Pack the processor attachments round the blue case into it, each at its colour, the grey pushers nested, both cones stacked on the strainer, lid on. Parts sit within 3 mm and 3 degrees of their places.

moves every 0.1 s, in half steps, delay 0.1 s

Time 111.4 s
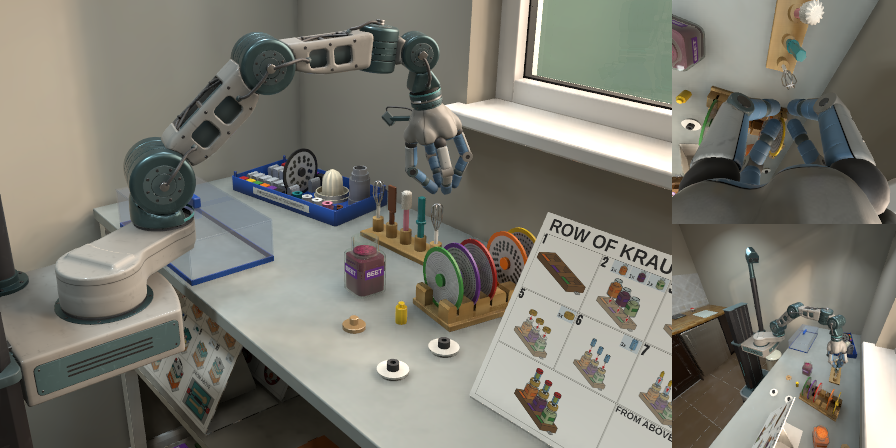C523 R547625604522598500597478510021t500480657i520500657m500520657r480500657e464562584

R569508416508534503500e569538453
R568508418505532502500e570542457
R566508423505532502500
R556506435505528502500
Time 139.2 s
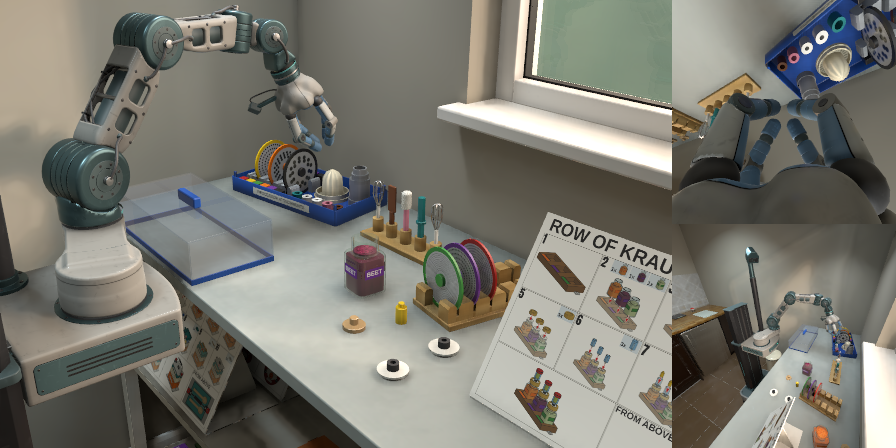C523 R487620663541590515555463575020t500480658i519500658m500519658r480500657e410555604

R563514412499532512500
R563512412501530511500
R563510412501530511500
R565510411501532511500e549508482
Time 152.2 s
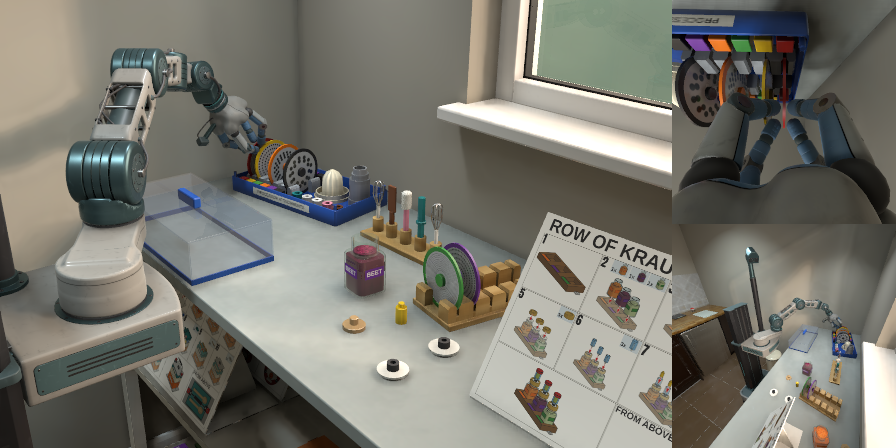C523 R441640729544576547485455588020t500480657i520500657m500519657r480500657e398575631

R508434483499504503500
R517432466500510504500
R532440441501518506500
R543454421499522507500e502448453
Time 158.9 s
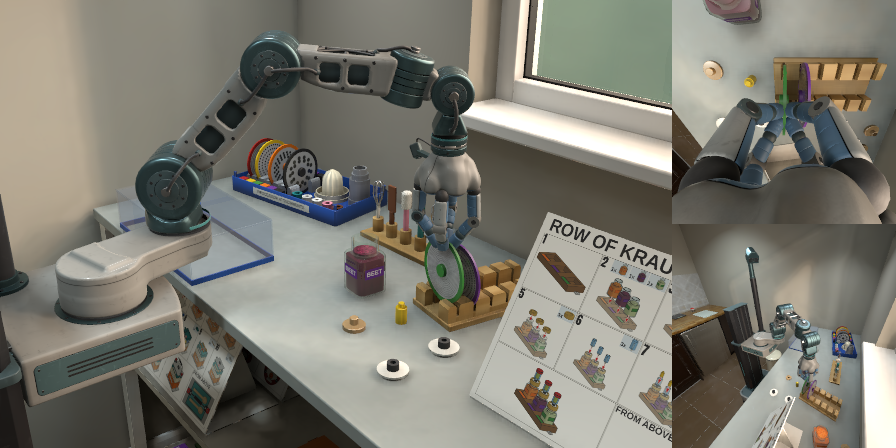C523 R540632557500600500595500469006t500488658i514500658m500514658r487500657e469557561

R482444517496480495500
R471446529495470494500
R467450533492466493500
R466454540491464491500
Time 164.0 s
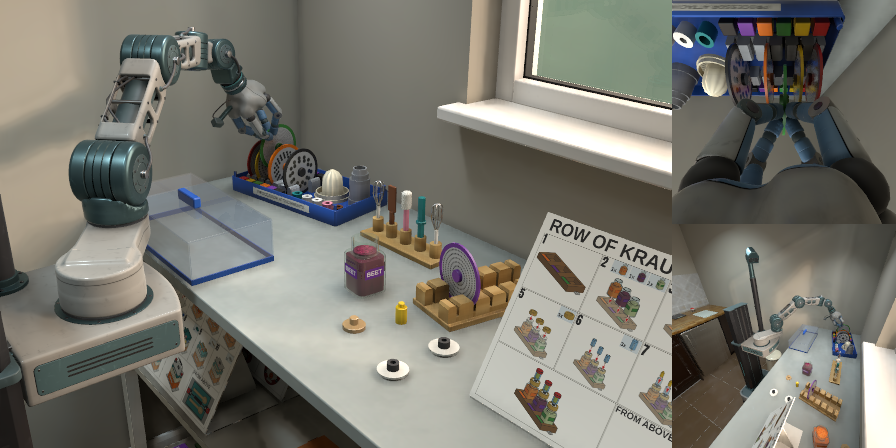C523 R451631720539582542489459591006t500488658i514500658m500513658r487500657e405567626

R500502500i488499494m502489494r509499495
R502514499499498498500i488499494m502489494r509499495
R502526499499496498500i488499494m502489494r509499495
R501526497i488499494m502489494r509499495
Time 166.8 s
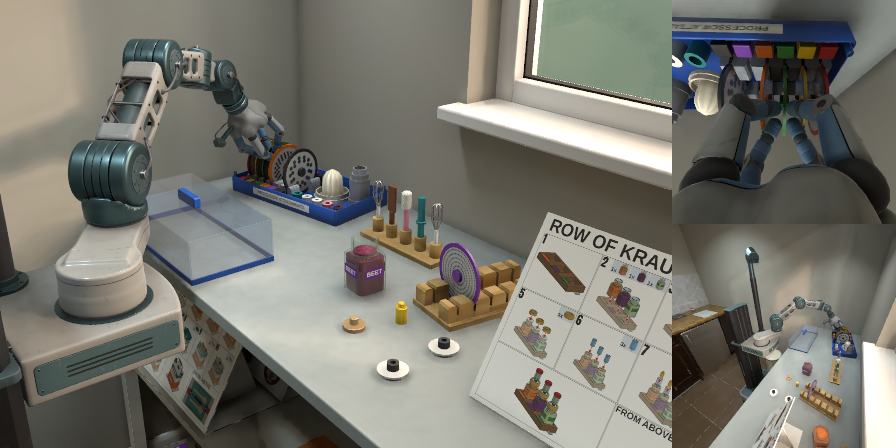C523 R452642720539582542487460591017t500482657i518500658m500518658r482500657e406569627

R503446497i502500500e492490493
R509438485501506502500
R516434468502512504500
R532440446501520506500
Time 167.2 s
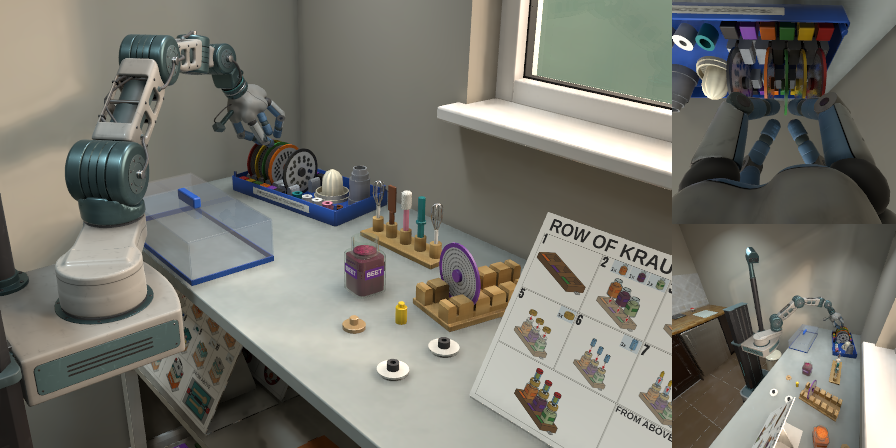C523 R452631719539582542489459591023t500479657i521500658m500521657r479500657e405566625

R545448425500528509500
R550464413499532512500
R552478408497532512500
R557492403494532511500
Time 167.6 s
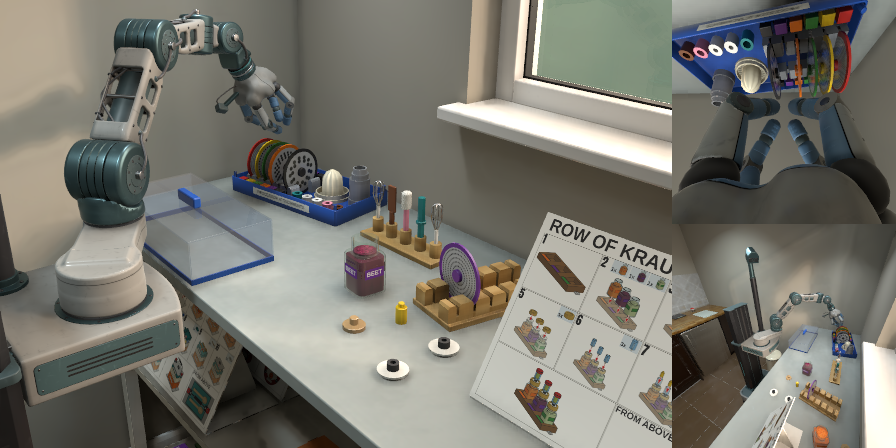C523 R460620704541584535508459591023t500479657i521500658m500521657r479500657e406558616

R557500403494532511500
R555504404496532511500
R558508405496530511500
R558510405497530512500
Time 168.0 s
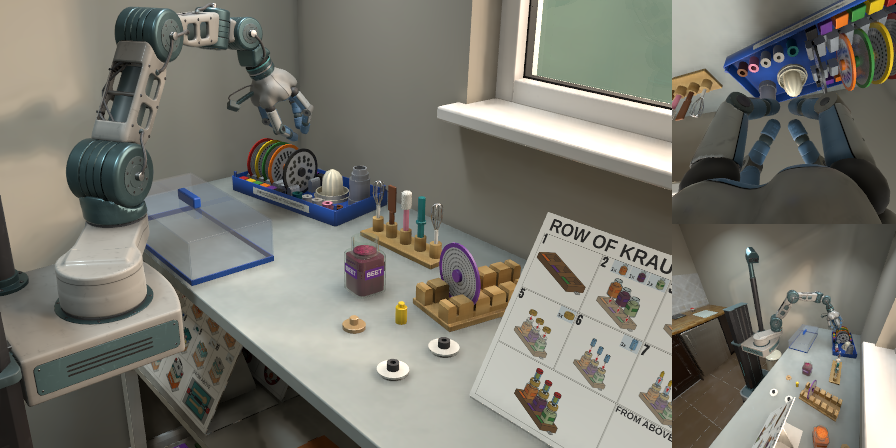C523 R472620683541588523532462587023t500479657i521500658m500521657r479500657e410552608

R558510405497530512500e521492473
R558510405496530511500
R554510407496530511500
R559510407497532512500
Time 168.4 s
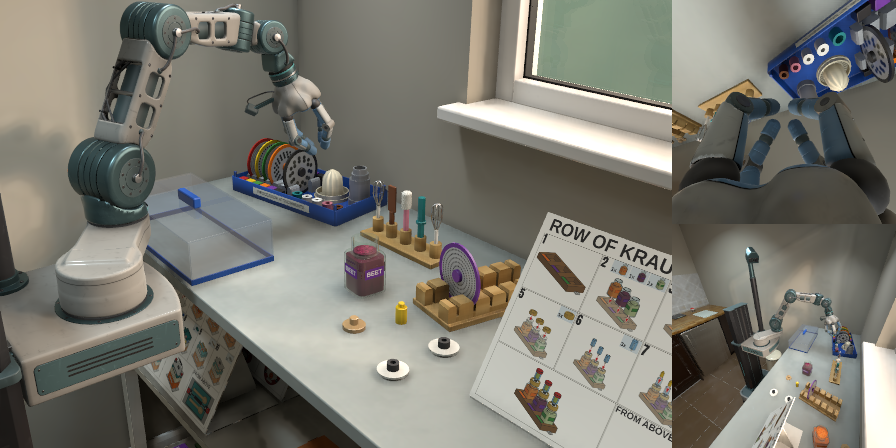C523 R484622663537592513553468578023t500479657i521500658m500521657r479500657e415549601

R560510406499532512500
R559510407499532512500
R558508405499532512500
R560506406499532512500
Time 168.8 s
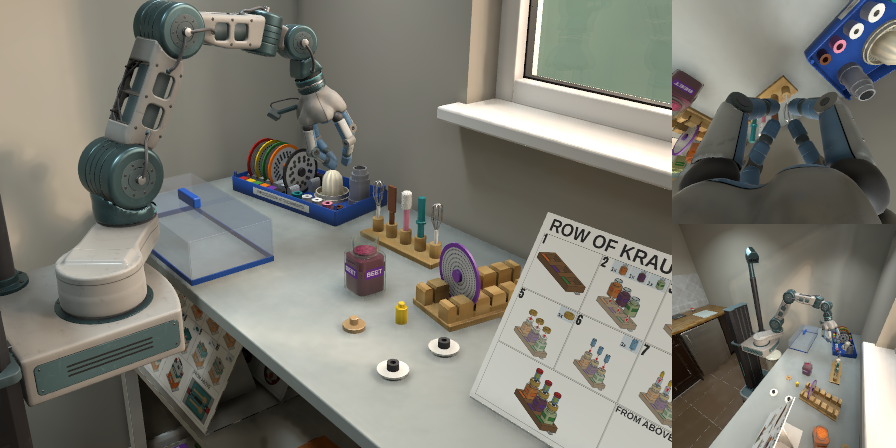C523 R497624642531595504573474564023t500479657i521500658m500521657r479500657e422548596

R561504408501532511500
R561502408501534511500
R562502405501534511500
R562502405502534510500
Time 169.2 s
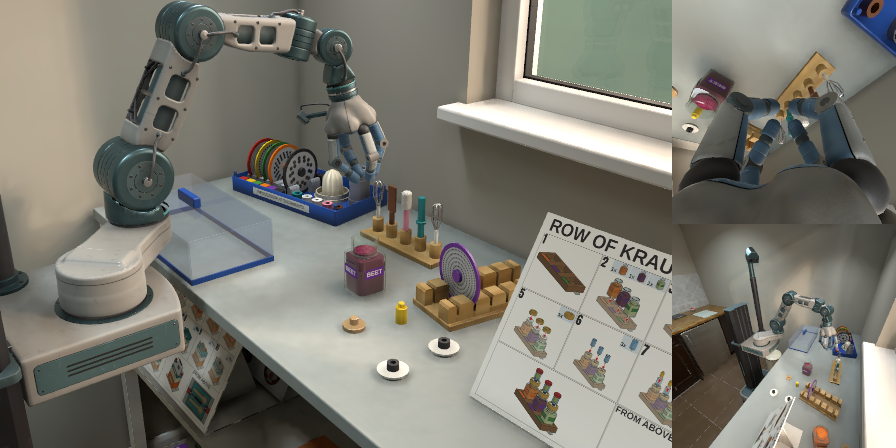C523 R509625622523597497588480544023t500479657i521500658m500521657r479500657e433549590

R561502408504534509500
R561502408504534509500e562518472
R562502405505534511500e565522468
R560502406505534511500
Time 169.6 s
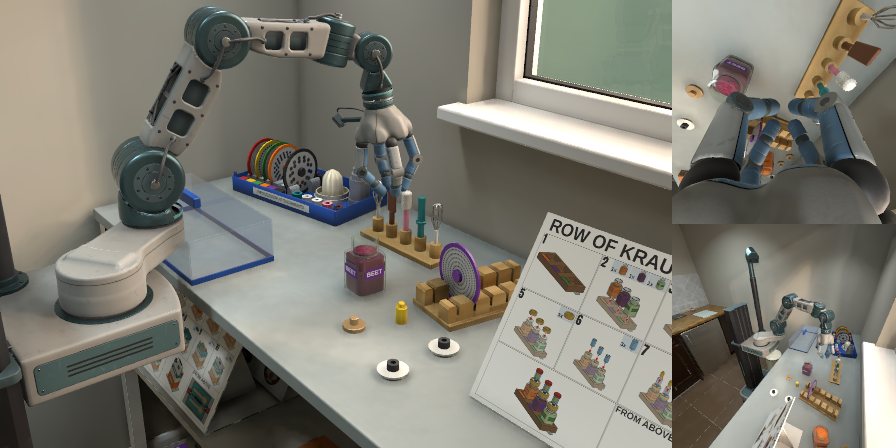C523 R522626602515599495597487520023t500479657i521500658m500521657r479500657e445551584

R562502405504536509500
R561506408505534506500
R560508406505532506500
R557508408506532508500
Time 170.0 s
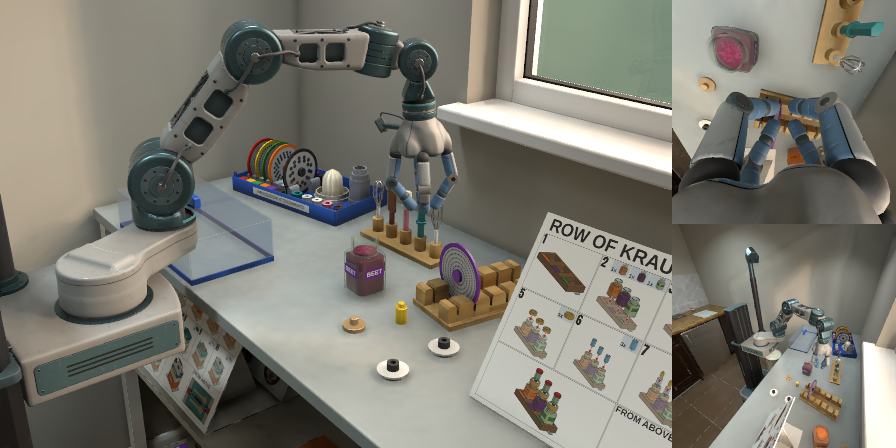C523 R535626582506600496600493493023t500479657i521500658m500521657r479500657e460556576

R553510414507530506500
R542510433506524504500
R527506454503516503500
R514504478
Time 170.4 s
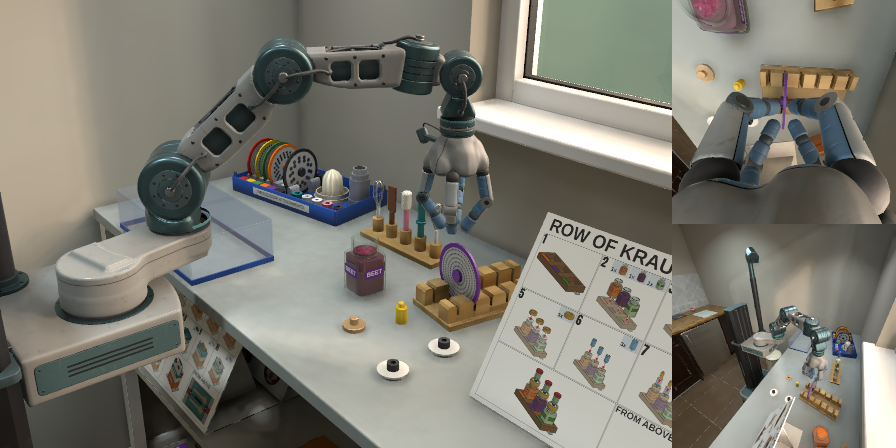C523 R546628564501600499596499472023t500479657i521500658m500521657r479500657e473561564

R506502493
hold
hold
hold
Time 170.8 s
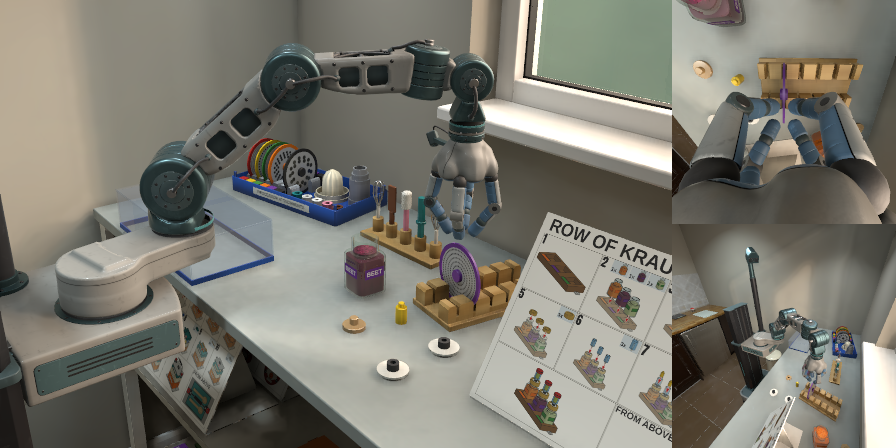C523 R548629562500600500595500469023t500479657i521500658m500521657r479500657e476563562

hold
R501520497500502500500t500498500i501500500m500501500r498500500
R504538494
R503544497
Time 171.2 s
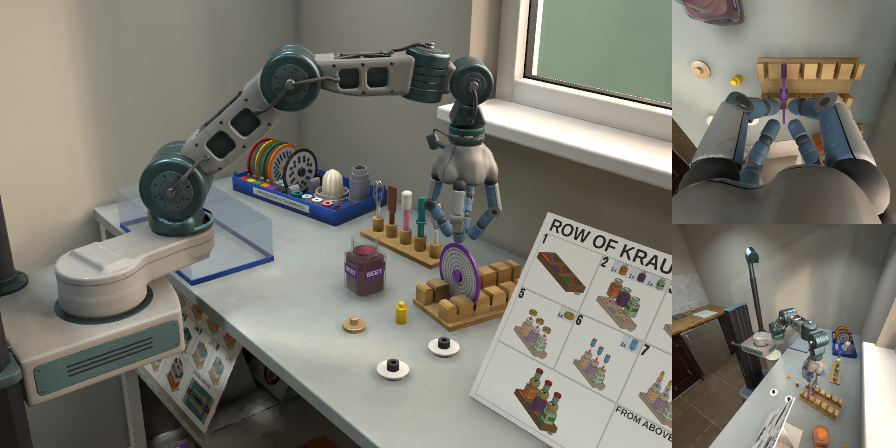C523 R548632561500600500595500468024t500478657i522500658m500522657r479500657e476563562

R500536500
R500522500
hold
hold
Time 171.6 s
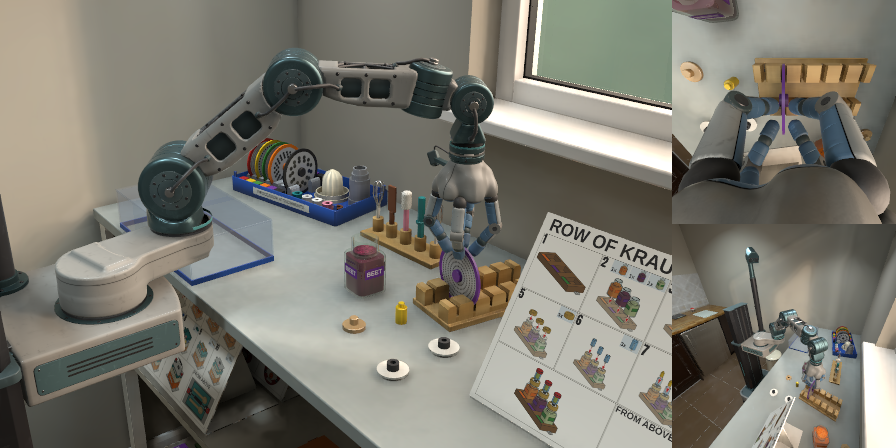C523 R548638561500600500595500468026t500477657i522500658m500522657r477500657e477565562

hold
Rt500505500i494500500m500495500r504500500
hold
Rt500505500m500495500r504500500
Rt500505500i494500500m500495500r505500500
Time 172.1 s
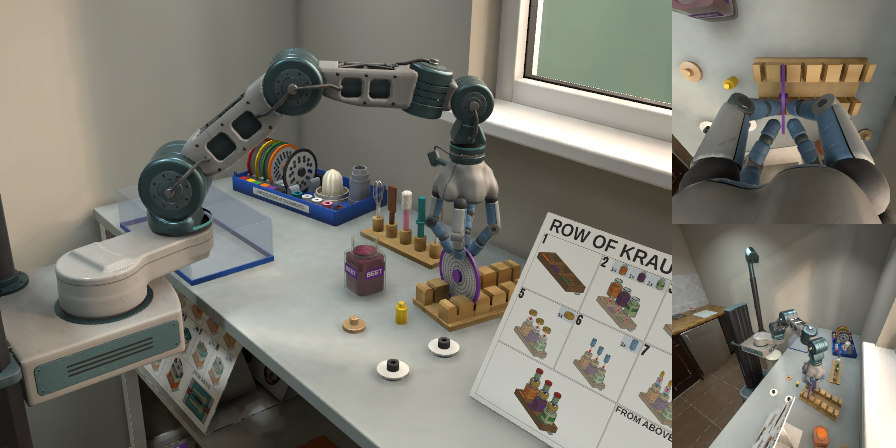C523 R548638561500600500595500468018t500481657i518500658m500519658r480500657e477565562

Rt500505500i494500500m500495500
Rt500505500i494500500m500495500r505500500
Rt500500499i499500499m500495500r505500500
Rt500501500i497500499m500499500r501500500
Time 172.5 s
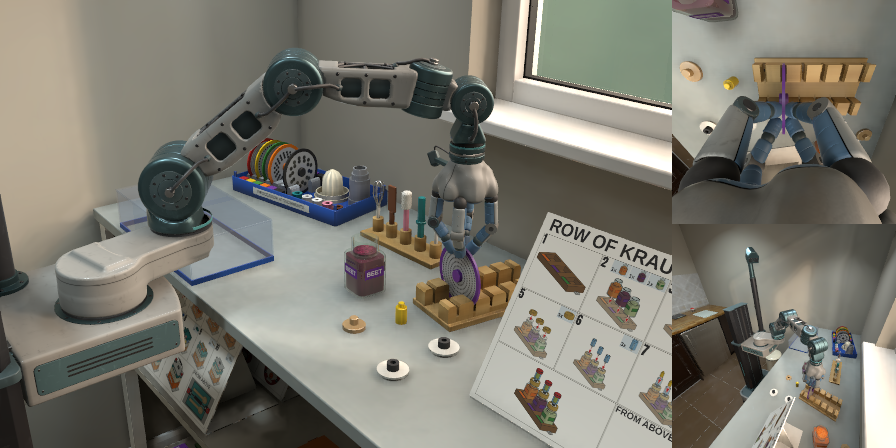C523 R548638561500600500595500468010t500485658i514500659m500514658r485500658e477565562

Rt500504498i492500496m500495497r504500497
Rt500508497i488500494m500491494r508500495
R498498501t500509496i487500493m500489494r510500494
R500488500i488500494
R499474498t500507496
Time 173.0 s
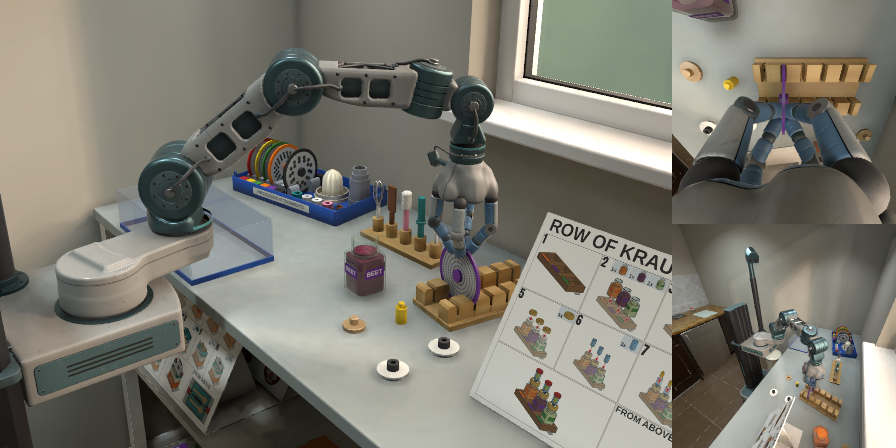C523 R548638561500600500595500468007t500486657i512500658m500512657r486500657e477564562

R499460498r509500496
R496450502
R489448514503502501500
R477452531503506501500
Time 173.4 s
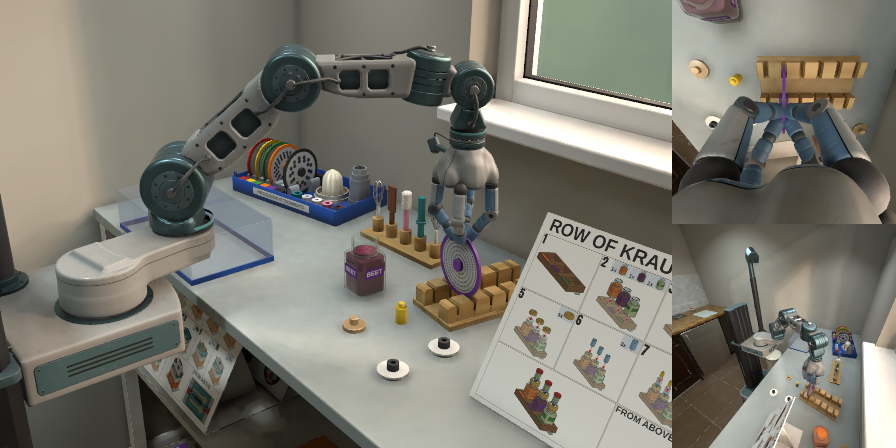C523 R548630561500600500595500468006t500487657i512500658m500512657r487500656e476562562

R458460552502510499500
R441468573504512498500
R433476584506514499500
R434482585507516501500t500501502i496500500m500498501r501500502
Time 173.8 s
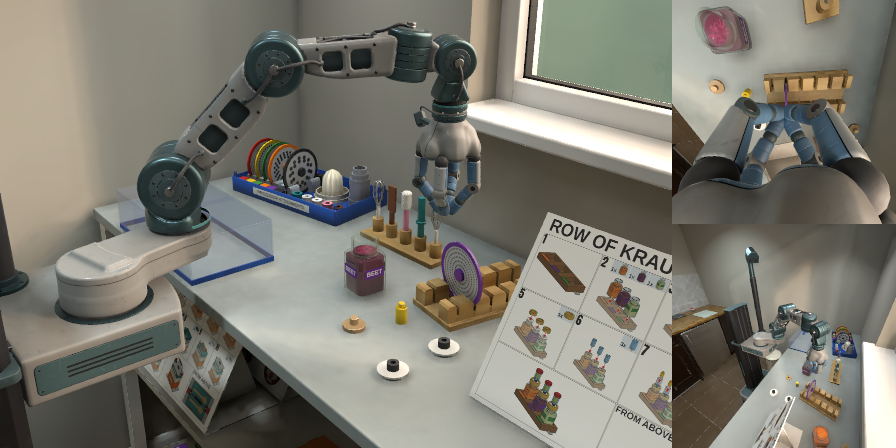C523 R540621571501600502593499462002t500489656i510500657m500511656r489500656e467556565

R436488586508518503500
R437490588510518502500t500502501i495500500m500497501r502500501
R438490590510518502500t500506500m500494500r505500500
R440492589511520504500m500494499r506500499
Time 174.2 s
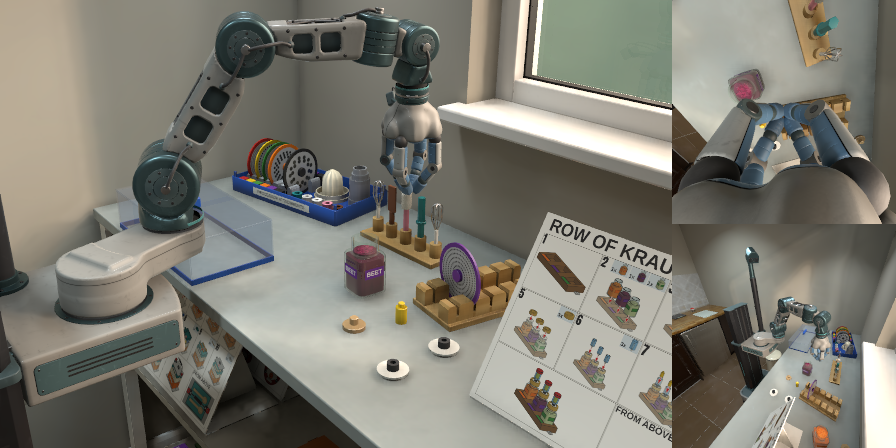C523 R526618590502600507587502451004t500488658i511500659m500512658r488500658e455550571

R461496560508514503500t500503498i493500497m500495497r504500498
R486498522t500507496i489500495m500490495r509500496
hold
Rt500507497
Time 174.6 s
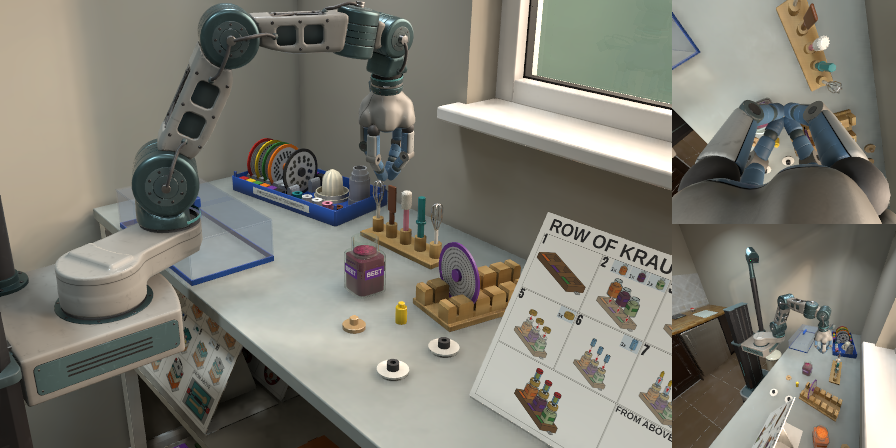C523 R518617603501599511582505443003t500489659i511500660m500511659r489500659e450548573

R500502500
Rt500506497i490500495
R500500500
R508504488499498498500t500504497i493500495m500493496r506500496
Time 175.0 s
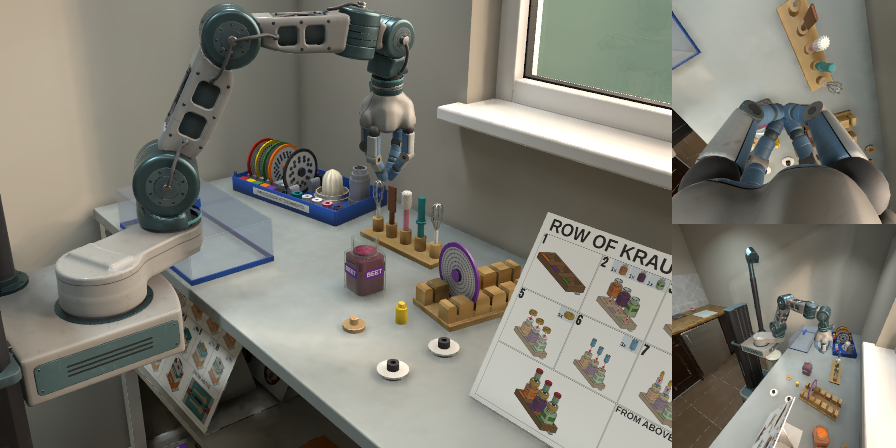C523 R518617603501599512582506443002t500490659i511500660m500510659r489500659e450548573

R522510470497496499500t500496499i502500497m500502498r498500498
R537516450497494497500t500488500i510500498m500510499r490500499
R551522433497490497500t500488499i512500498m500513498r488500499
R555524422495488498500
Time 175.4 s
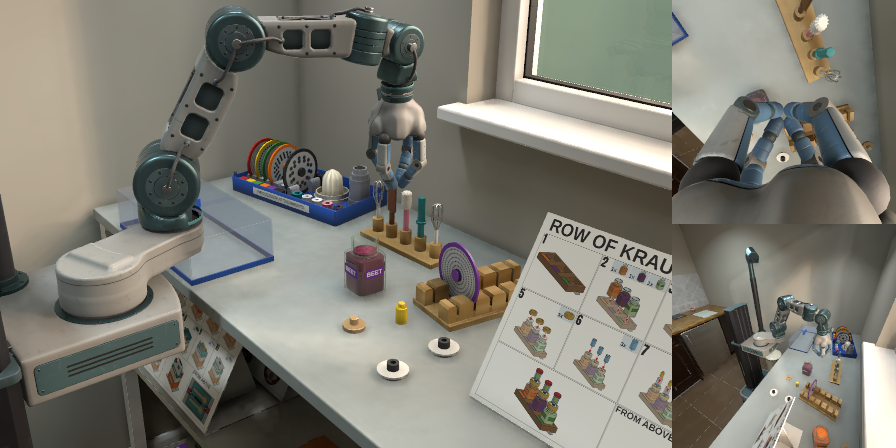C523 R523619595502599510584504446013t500483658i515500658m500515658r484500658e453549572

R559524418493486499500m500506500r495500500
R562522419491484500500t500499500i502500500m500502500
R560520420491482500500
R559520422493482499500t500501500m500499500
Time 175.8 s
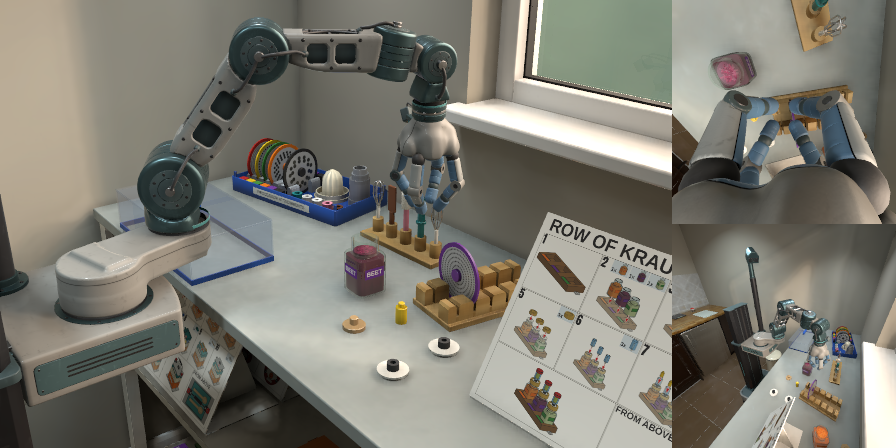C523 R536624578501600505590501456027t500477657i523500657m500523657r477500657e463553566

R556520426493484499500
R547518439493486499500
R531514457496488500500
R518508476498492501500
